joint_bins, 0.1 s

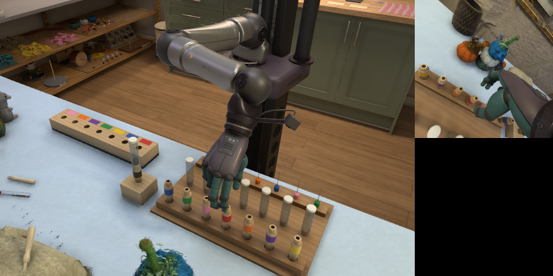R joints 4 85 95 76 -119 79 65, 625 342 137, 0 0 -100, 99 16 0, 54, tips 15 12 124, 24 82 126, 6 81 125, -10 40 66, -21 39 60. Torso joints 766. Base. Camera 1062 639 666, -63 -52 -58, -64 77 1

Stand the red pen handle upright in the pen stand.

128 128 127 128 128 127 128 144 128 128 128 128 128 128 128 128 128 128 128 128 128 128 128 128 128 128 128
